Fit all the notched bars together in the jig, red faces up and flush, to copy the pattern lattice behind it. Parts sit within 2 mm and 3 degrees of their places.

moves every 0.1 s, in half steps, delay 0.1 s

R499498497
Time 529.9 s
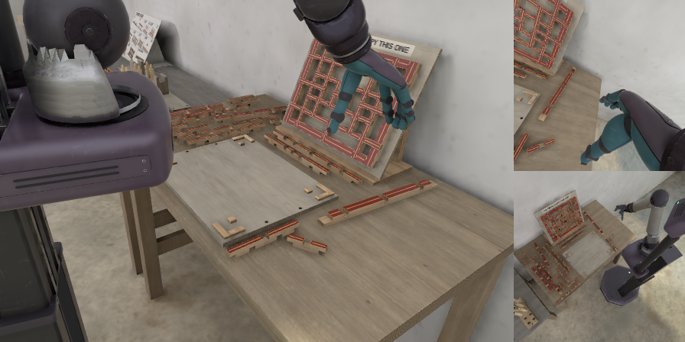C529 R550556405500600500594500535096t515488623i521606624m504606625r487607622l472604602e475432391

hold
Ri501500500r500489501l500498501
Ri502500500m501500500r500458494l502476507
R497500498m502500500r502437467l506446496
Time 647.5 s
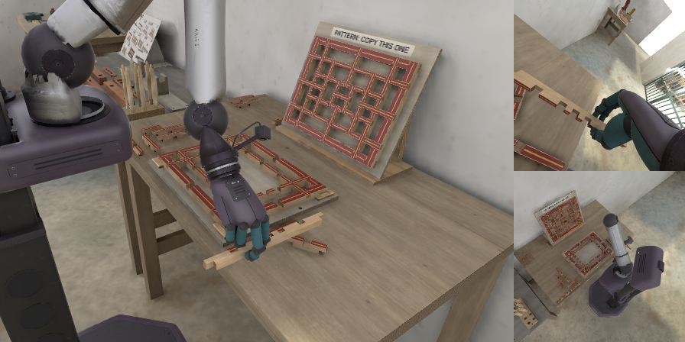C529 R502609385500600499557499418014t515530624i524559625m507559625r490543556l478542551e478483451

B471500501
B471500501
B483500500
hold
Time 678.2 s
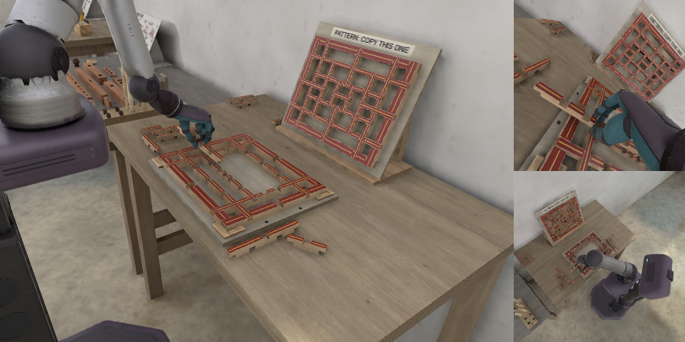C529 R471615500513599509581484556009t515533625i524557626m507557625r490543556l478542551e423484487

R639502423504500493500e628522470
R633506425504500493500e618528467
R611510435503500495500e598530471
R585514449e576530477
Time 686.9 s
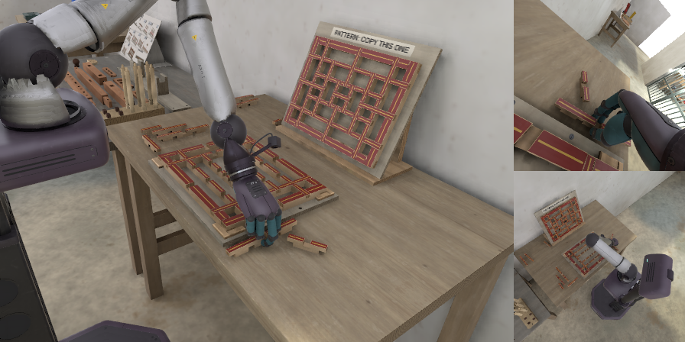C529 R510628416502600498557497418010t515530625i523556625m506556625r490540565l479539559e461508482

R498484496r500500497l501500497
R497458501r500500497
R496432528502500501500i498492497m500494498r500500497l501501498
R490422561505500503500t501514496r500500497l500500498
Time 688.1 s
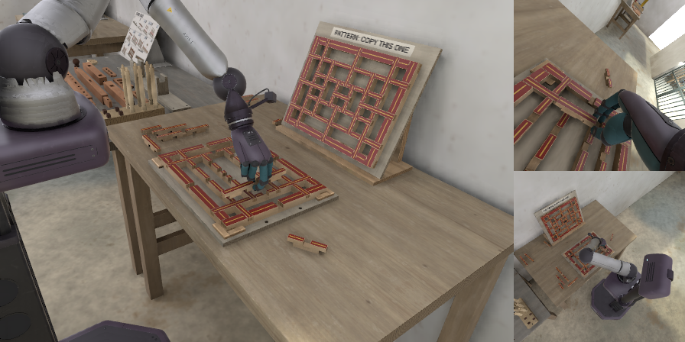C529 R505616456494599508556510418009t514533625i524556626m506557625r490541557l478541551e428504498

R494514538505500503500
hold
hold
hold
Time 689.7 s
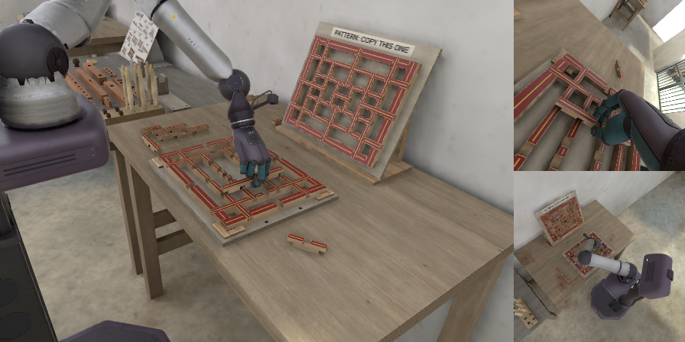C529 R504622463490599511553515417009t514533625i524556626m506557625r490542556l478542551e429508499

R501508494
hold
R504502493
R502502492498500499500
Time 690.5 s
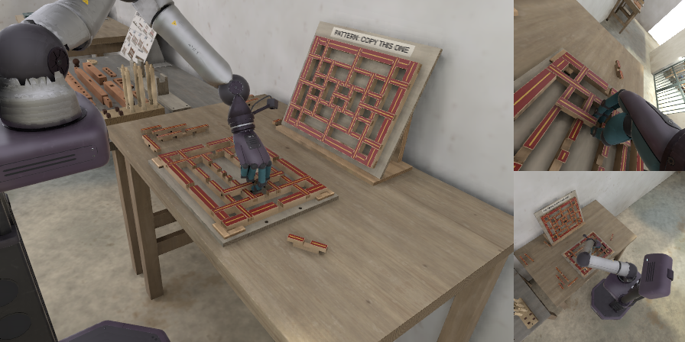C529 R505624462495600503554506416009t514532625i523556625m506557625r490542556l478542551e423516503

R497508501489500491500
R500508500
hold
Rt501511497i499495499m500495498r500501500
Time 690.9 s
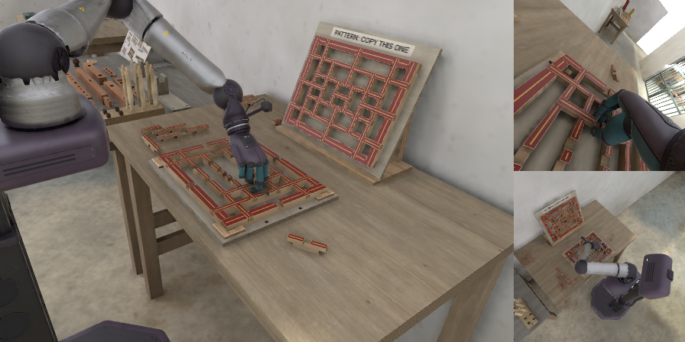C529 R505625463500600497554497416009t514532625i523556625m506557625r490542556l478542551e419522505

R499502497t500504499i500498499m500498499
Rt500499500i500501500m500501500r500499500
Rt500497500i500503500m500503500r500499500
Rt500495500i500505500m500505500
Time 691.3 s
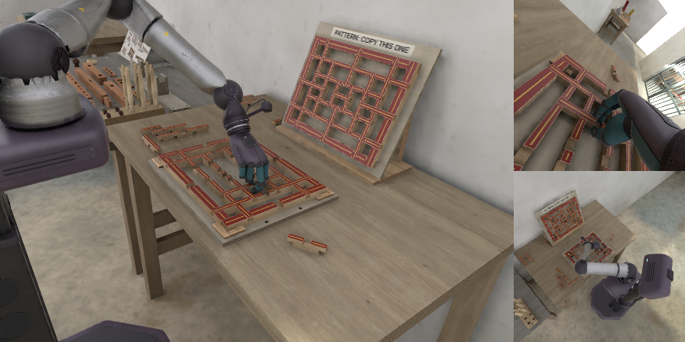C529 R505625462500600497554497416011t514531625i524558626m506558626r490542556l478542551e419522505

Rt501494500i500507500m500506500r500500503l500498504
Rt501495500i500505500m500504500r500499503l500499503
Rt501496500r500499507l501498505
Rl501499503
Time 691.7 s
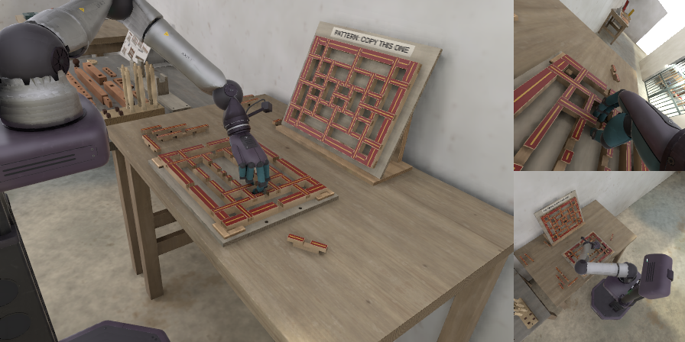C529 R505625462500600497554497416021t514528624i524564626m506564625r490541559l478540554e419522505

Rt501498500r500500504
Rr500500502l500500502
Rr500500502
Rl500500502
Rr500500501
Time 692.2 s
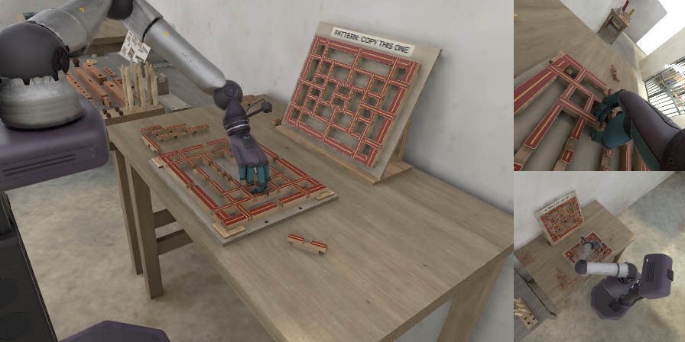C529 R505625463500600497554497416021t515528624i524564626m506564625r490540566l478539559e419522505

Rt501499501l501500501
R498484499t501497501i500501500m500501500
R497458501l500500501
R482440524t501500500
R454442564t500502500
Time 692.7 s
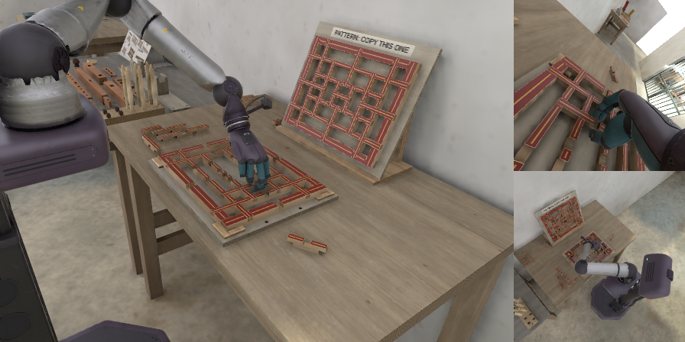C529 R504620464500600497554497416024t516526625i524565626m506565625r490540566l478539559e416519505

R428458601499498497500t499502500
R410478624
R404492634
R402498638500498500500
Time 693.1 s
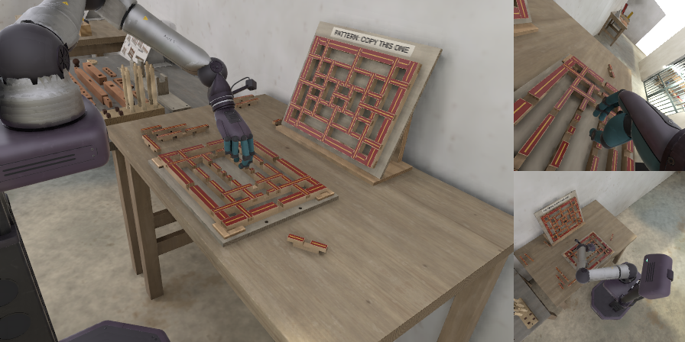C529 R493615480501600497554496416022t515528625i524565626m506565625r490540566l478539560e402517505

R402500638500496500500
R401500637
R400500638e435524488
R400500638500498500500
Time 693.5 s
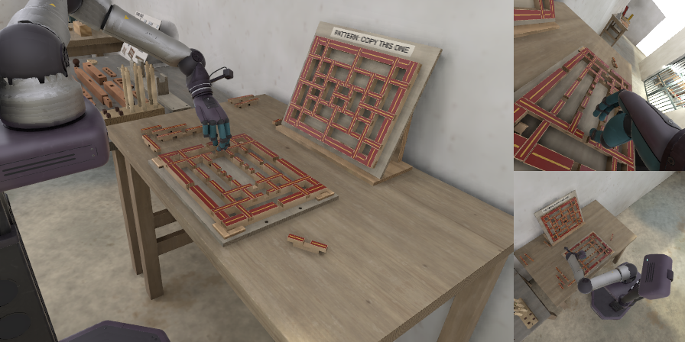C529 R474615506502600496556496417022t515528625i524565626m506565625r490540566l478539560e384521502

R401500639
R402500638500496500500
R404504634
R406508631e498544503
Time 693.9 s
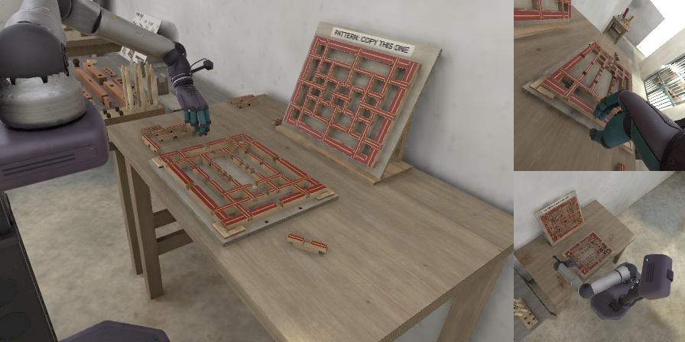C529 R458615530502600496557495418022t515528625i524565626m506565625r490540566l478539560e379525502

R417514612502498501500e509544508
R435522585e514544508
R460522553
R481516526
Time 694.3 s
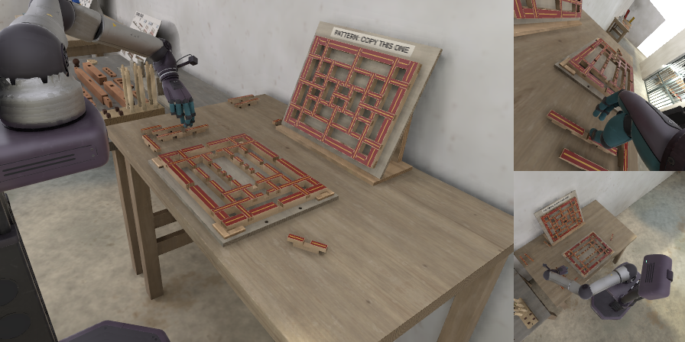C529 R446619547503600496558495418022t515528625i524565626m506565625r490540566l478539560e380533503

hold
hold
R499500497
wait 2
R498516496
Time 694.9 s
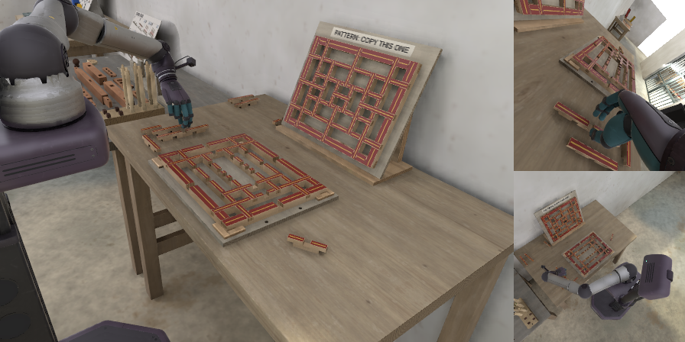C529 R445620548502600496558496418022t515528625i524565626m506565625r490540566l478539560e381534503

R496534495501498498500
R499544495
R499540497
R499530497
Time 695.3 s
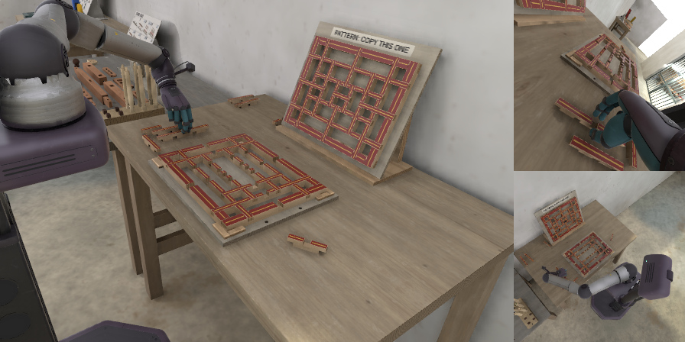C529 R445626548503600496558495419022t515528625i524565626m506565625r490540566l478539560e382537503

R499522497
R499512497
Rt500506500i500493500m500495500
hold
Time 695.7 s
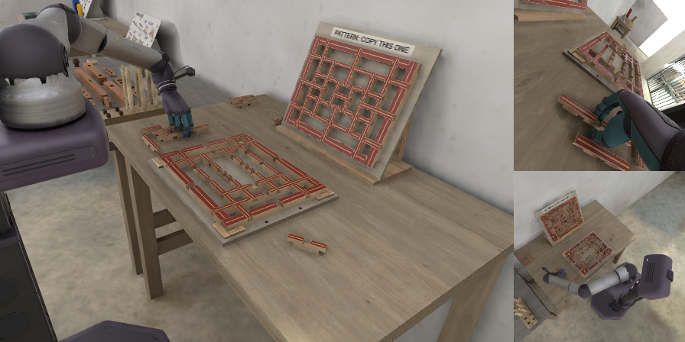C529 R445628548503600497558496419021t515528625i524565626m506565625r490540566l478539560e382539504

Rt500506500i500493500m500494500
Rt500507499i500493499m500494499
Rt501508499i500493499m500494500
Rt501504499i500498499m500499500
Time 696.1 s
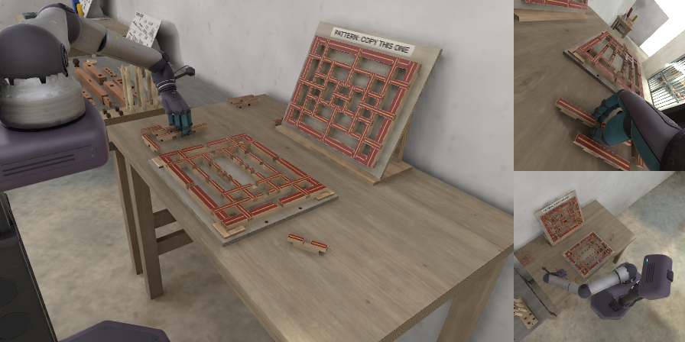C529 R445628548503600497558496419011t514531625i524556626m507557626r490540566l478539560e382538504

Rt501509498i499497499m500499499l501500499
R501508494t501514496i498495498m499497497r500500497l501500497
R501504494t502517495i498493498m499494497
R501482494r500500497l501500497
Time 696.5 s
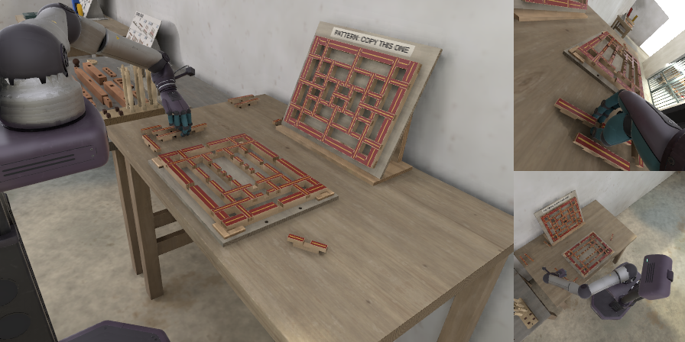C529 R445628548503600497558496419010t514531625i524556626m506557625r490540564l479539558e382538504

R504456489t502517495i499493497r500500497l501500498
R519428467497500498500t502516495l500500498
R538420439495502497500i498492497r500500497l500500498
R560440408491502495500e473458487
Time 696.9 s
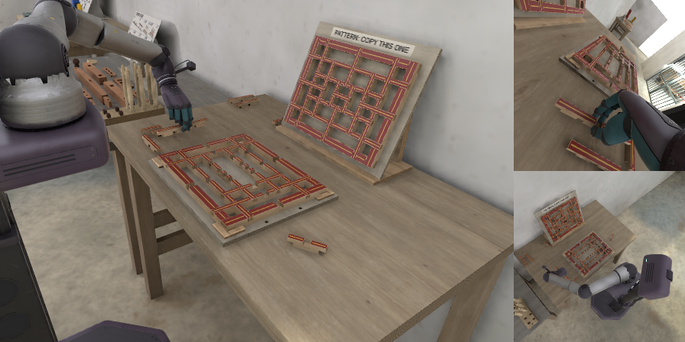C529 R448619544503600496558495419009t514533625i524556626m506558625r490540560l479539554e380532502

R577464387491502492500r500501497l500501498
R584486375489502491500
R588492371489502491500
R589496369488500493500r500501498l500501499
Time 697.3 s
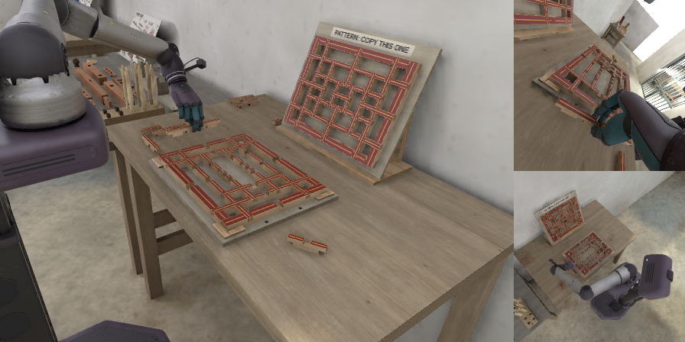C529 R461615524507599490557488419009t514533625i524556626m506558625r490541558l479540553e377528501

R588498368490500494500
R584502375491502492500e517512507
R576506384491502492500r499501499l500501499e518518508
R560512408e520526509
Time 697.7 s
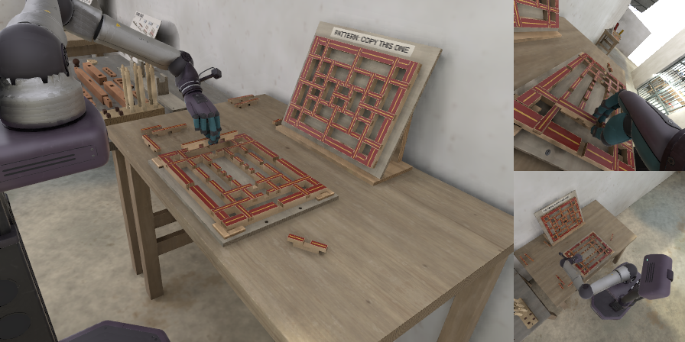C529 R474615506510598485556482419009t514533625i524556626m506558625r490542556l478541552e379527502

R544514431493500496500e517520507
R526512459
hold
R502504492
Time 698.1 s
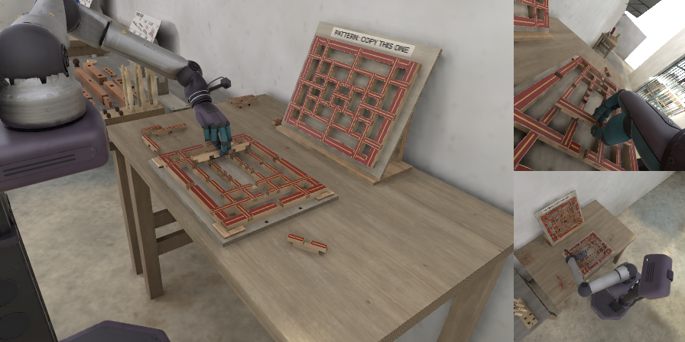C529 R482618495512598482556478420009t514533625i524556626m506558625r490542556l478542551e383531503

hold
hold
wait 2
Rt501515495r500501500
hold
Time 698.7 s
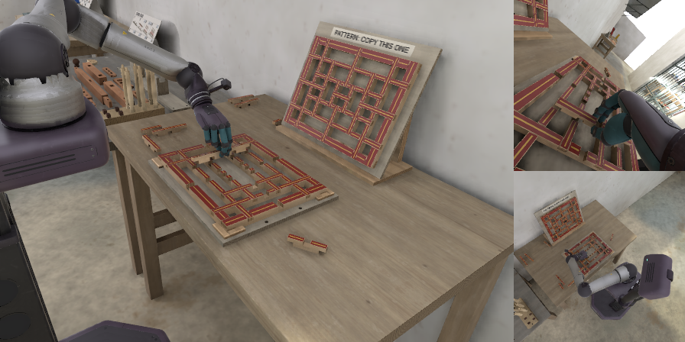C529 R482618495512597481555478420009t514533625i524556626m506558625r490543556l478542551e383531503

hold
R505506496504504498500
R508514493506508497500
R508520493506508497500
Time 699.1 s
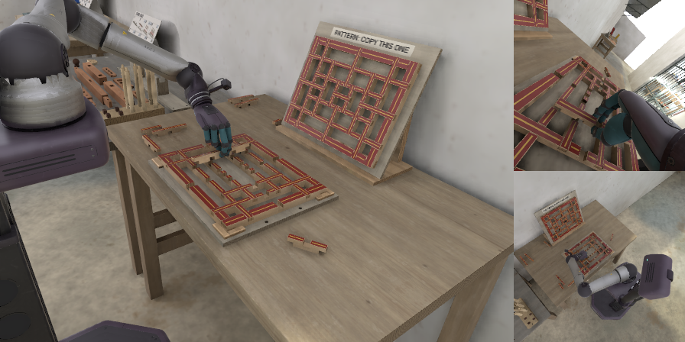C529 R482619495513598482554478419009t514533625i524556626m506558625r490543556l478542551e384532504

R503520495
R499516497
R498512499
R497508501
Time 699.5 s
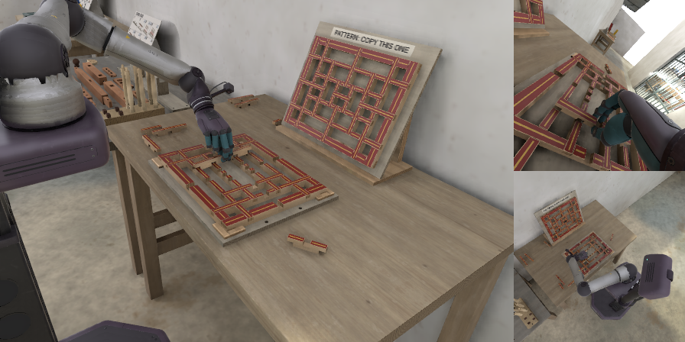C529 R483622494513598484552479417009t514533625i524556626m506558625r490543556l478542551e385534504

R497504501
R496502502
R496500502502500501500
R498500499511500509500
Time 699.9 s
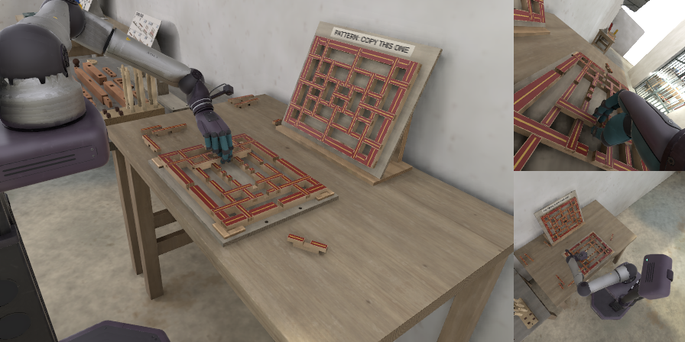C529 R482623495513598484552479417009t514533625i524556626m506558625r490543556l478542551e385534504

R503500495522500515500
R505504491525500517500
R504508493522500515500
R501510494513500510500
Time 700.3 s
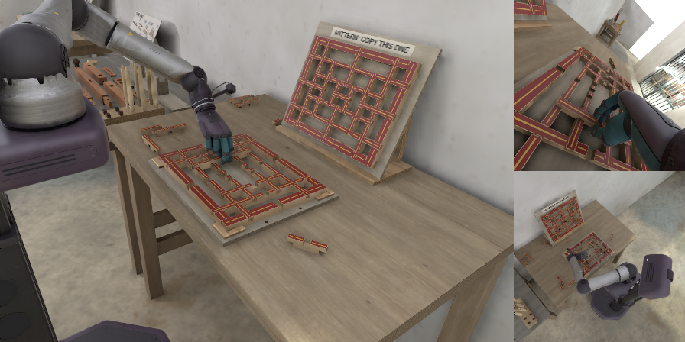C529 R482624495506600494553492415009t514533625i524556626m506558625r490543556l478542551e390526505

R500508496
hold
Rt501511497i499493498m500495498
Rt500504499i500498499m500498499
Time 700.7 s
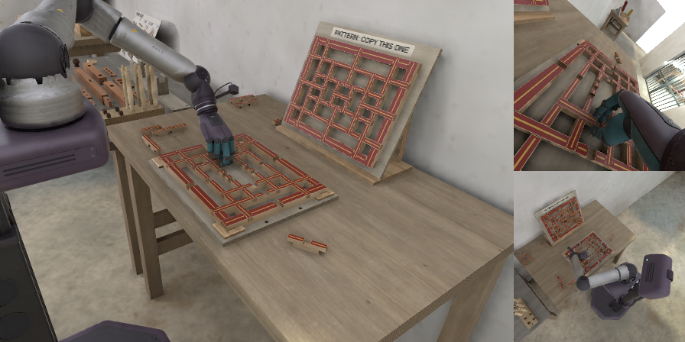C529 R482625495503600498553497415009t514533625i524556626m506558625r490543556l478542551e392525505

Rt500499500i500501500m500501500
Rt500497500i500504500m500504500
R499500497t500496500i500505500m500505500
Rt501496500i500507500m500505500r500498504l501498502
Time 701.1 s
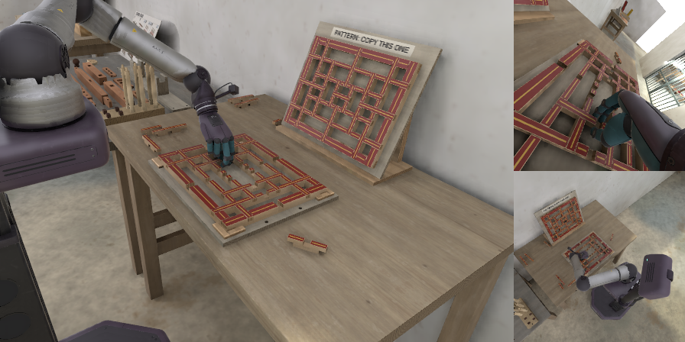C529 R482625495503600498553497415016t514530625i524560626m506561625r490543556l478542551e392525505

Rr500499503l500499503
Rt501497500i500502500r500498506l501498506
Rr500500504l500499504
Rr500500504l500500502
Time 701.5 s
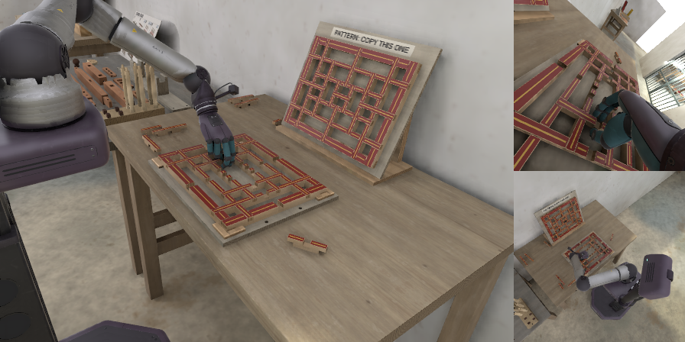C529 R482625495503600498553497415022t515527624i524564626m506564625r490541562l478540556e392525505

Rt501499500r500500502l500500502
Rr500500502
Rr500500502
R501500498l501500501
Rr500499501
R501486498t500499500i500501500m500501500r500499501l501500501
R499460497
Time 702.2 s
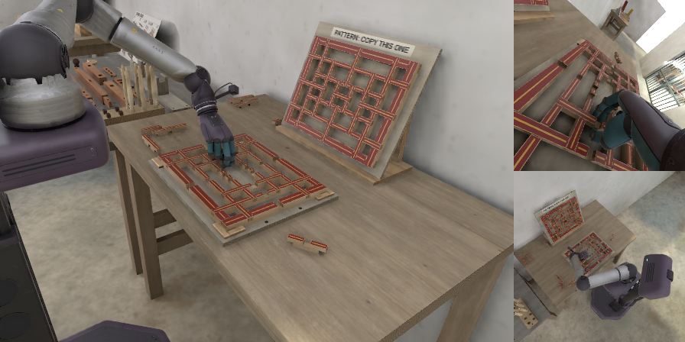C529 R482625495503600498553497415022t515527624i524564626m506564625r490541566l479539559e392525505

R512442475500508500500t500501500
R537440436500522500500t500502500
R561456399500534500500e566482506
R576476375500542500500
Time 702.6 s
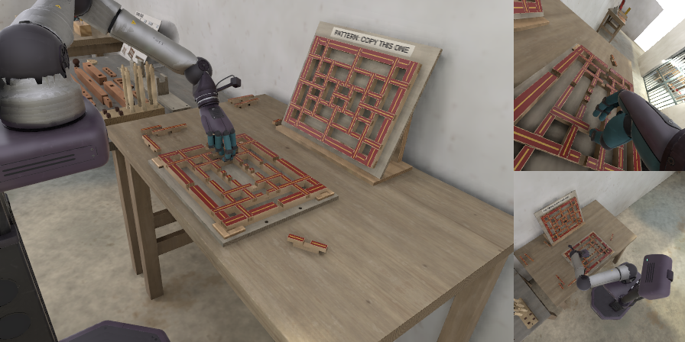C529 R486617489503600498547497412022t515528624i524565626m506565625r490540566l479539559e396519504

R581490364500546500500
R583496361500550500500
R582496358498550499500
R582498358497550501500
